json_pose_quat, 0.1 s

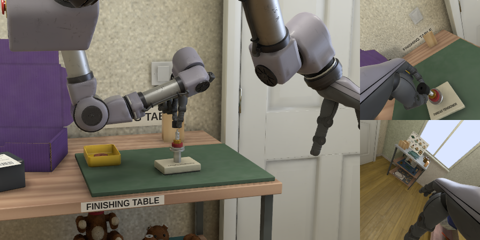R 487 -386 271, 0 0 -100, 100 0 0, 96, tips 15 -12 123, 26 105 124, 5 106 125, -16 106 122, -40 102 103. L 390 389 166, 0 2 -100, 16 -99 -2, 13, tips 14 -25 124, 22 -64 125, 5 -44 64, -12 -42 56, -27 -39 52. Base. Camera -78 -1260 524, 27 94 -20, 96 -28 0
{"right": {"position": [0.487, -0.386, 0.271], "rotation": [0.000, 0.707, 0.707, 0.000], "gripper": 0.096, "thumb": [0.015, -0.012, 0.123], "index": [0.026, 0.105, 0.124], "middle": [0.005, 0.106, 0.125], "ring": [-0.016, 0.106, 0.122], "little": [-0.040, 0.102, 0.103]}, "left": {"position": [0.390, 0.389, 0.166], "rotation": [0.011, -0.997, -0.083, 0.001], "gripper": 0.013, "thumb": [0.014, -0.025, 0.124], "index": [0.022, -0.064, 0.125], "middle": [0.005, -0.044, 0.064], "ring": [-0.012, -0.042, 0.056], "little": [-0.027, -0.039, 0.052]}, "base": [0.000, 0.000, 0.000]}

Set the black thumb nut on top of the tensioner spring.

{"left": {"position": [0.391, 0.389, 0.166], "rotation": [0.011, -0.996, -0.087, 0.000], "gripper": 0.000, "thumb": [0.017, -0.039, 0.120], "index": [0.021, -0.050, 0.120], "middle": [0.005, -0.045, 0.063], "little": [-0.027, -0.040, 0.051]}}
